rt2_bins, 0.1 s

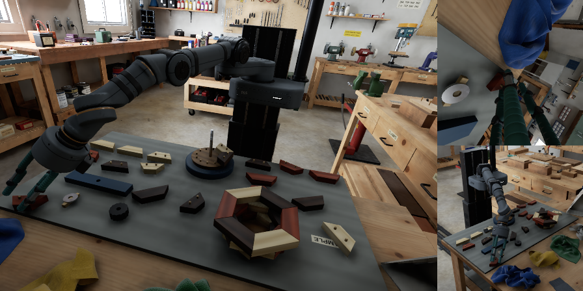R 789 -415 45, 38 -55 -74, 92 15 36, 43. Base. Camera 1058 161 459, -85 -26 -47, -33 94 8

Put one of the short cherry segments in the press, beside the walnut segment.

0 128 128 128 128 128 128 187 128 128 128
